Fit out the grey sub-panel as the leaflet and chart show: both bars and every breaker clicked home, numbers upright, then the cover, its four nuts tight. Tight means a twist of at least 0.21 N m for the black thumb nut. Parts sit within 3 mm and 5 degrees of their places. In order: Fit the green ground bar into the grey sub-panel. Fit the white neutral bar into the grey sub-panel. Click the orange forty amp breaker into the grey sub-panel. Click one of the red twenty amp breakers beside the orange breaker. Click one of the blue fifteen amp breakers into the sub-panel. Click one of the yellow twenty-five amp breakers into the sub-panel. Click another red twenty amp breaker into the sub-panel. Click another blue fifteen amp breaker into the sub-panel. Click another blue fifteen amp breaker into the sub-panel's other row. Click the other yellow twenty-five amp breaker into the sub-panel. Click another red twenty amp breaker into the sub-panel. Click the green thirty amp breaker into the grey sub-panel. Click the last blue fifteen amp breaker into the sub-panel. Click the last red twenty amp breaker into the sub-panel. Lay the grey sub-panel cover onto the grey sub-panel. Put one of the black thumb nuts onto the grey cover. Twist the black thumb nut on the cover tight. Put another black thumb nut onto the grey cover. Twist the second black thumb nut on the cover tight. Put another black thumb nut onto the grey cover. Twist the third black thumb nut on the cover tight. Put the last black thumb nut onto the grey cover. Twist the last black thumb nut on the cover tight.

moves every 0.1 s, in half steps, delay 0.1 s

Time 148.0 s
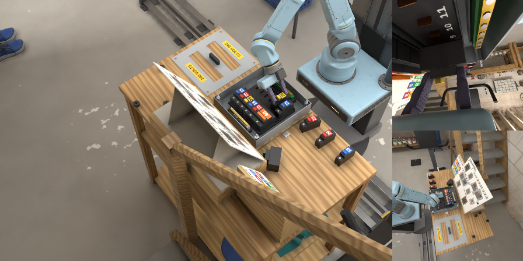C556 R562878537538574445582500557043e590779592

R501500497
R500502496
R500506496499498503500
R500512496
R502518495
R500522496
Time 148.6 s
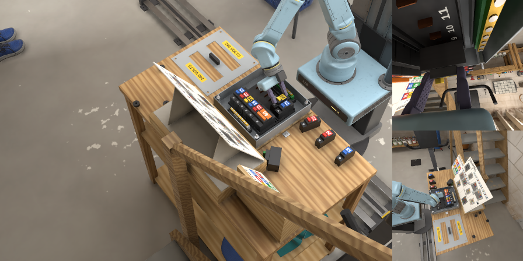C556 R562881536538575445582501557043e589780592

R503522497e483506490
R503518497
R504514494
R504512494
R503508497
R503504497
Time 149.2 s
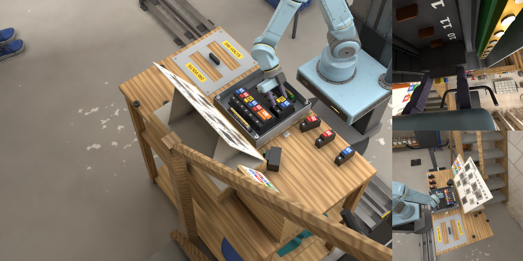C556 R562883536537574444582501557043e586781591

R502500499
R502496499
hold
hold
hold
R502494499
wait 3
R502494499502498499511
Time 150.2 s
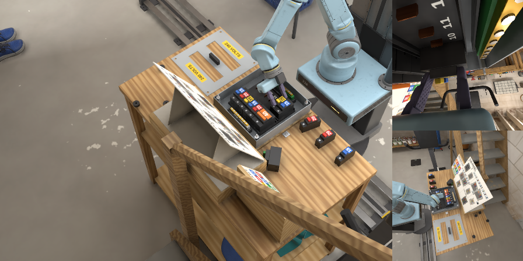C556 R562883536537574445582501557043e587781591

hold
R502494499500498500500
hold
R500498500
R501494502
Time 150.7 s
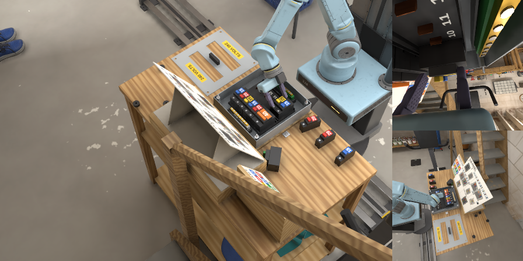C556 R562882536538575445582500557054e587780591

R508482499505500502500
R518468492511502504500
R535460480519506509500
R548460470532510514500
R556468464538512518500
